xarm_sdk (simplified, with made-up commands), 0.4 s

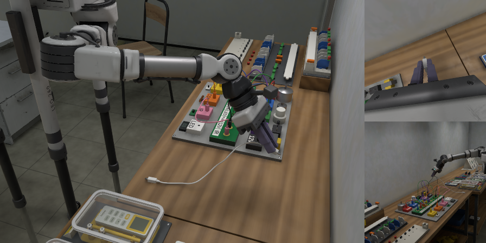R 808 -205 163, 60 -14 -79, -22 -98 1, 11. Base. Camera 799 -908 677, -25 80 -55, 95 30 0
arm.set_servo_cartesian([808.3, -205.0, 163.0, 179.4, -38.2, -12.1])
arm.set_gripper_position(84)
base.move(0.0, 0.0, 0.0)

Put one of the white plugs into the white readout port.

arm.set_servo_cartesian([742.6, -150.1, 166.3, 178.8, -19.3, -24.7])
arm.set_gripper_position(0)
